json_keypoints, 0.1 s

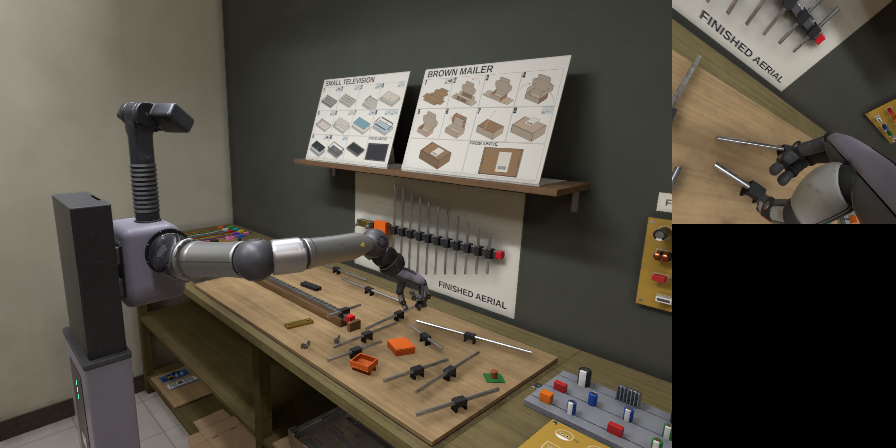R 515 -534 109, 4 -2 -100, 86 -50 4, 20, tips 12 23 104, 20 55 105, 6 56 106, -8 33 55. Base. Camera -332 -1263 572, 62 75 -22, 77 -63 0
{"arm": {"points": [510.4, -531.1, 228.9, 497.6, -523.4, 108.1, 532.4, -543.7, 109.8], "thumb": [12.4, 22.7, 104.3], "index": [20.4, 55.5, 105.1], "middle": [5.7, 55.7, 105.5], "ring": [-8.5, 33.5, 55.2]}, "base": [0.0, 0.0, 0.000]}

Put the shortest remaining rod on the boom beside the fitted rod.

{"arm": {"points": [524.1, -562.1, 194.9, 511.2, -558.0, 73.9, 549.4, -570.2, 76.1], "thumb": [12.3, 22.9, 104.2], "index": [20.4, 55.4, 105.1], "middle": [5.7, 55.4, 105.4], "ring": [-8.5, 33.6, 54.7]}, "base": [0.1, -0.2, 0.000]}
